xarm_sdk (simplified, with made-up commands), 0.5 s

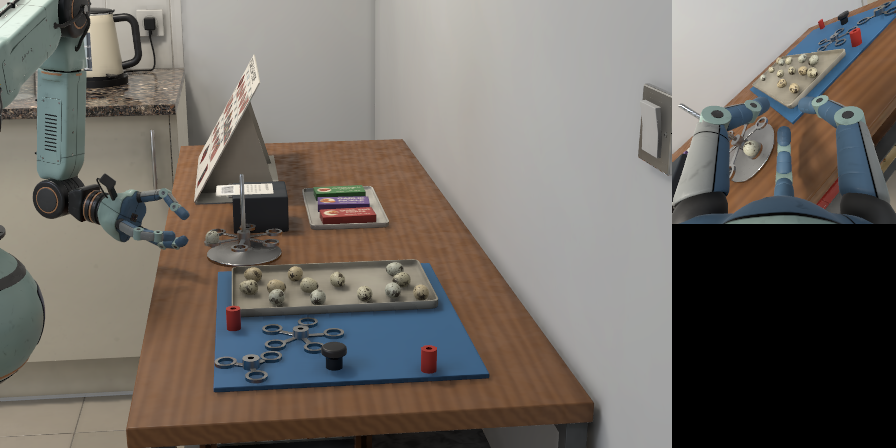R 358 61 85, 51 -85 -13, -46 -14 -88, 39, tips 0 -27 147, 24 14 147, -23 14 147. Base. Camera -391 -1524 637, 54 79 -30, 82 -57 -1
arm.set_servo_cartesian([358.2, 60.7, 84.6, -98.6, -27.3, -144.8])
arm.set_gripper_position(231)
arm.move_thumb(0.0, -27.4, 147.0)
arm.move_index(23.6, 13.8, 146.8)
arm.move_middle(-23.4, 13.7, 146.8)
base.move(0.0, 0.0, 0.0)

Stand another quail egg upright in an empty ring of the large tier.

arm.set_servo_cartesian([356.3, 13.1, 99.7, -125.5, -48.1, -160.3])
arm.set_gripper_position(234)
arm.move_thumb(0.0, -27.6, 147.0)
arm.move_index(23.8, 14.1, 146.9)
arm.move_middle(-23.9, 14.1, 147.0)
base.move(-0.3, -0.1, 0.0)
